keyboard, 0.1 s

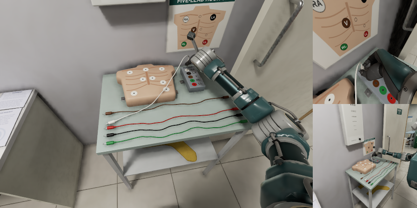R 166 444 647, -42 74 53, 79 1 62, 1, tips 15 35 124, 16 59 126, 6 44 67, -10 42 59, -21 41 54. Base. Head -10 50. Camera 529, 0 77 64, 100 0 0

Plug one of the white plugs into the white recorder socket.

> x1
